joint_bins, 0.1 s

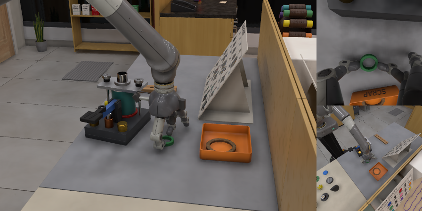R joints -18 58 -8 80 1 49 -84, 691 158 11, 1 5 -100, 26 96 5, 43, tips 0 -35 158, 30 111 167, 0 31 160, -30 113 166. Torso joints 853. Base. Camera 812 -893 625, -12 90 -42, 99 13 -2

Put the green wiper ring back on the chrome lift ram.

128 128 128 128 128 128 128 47 128 128 128 128 128 128 128 128 128 128 128 128 128 128 128 128
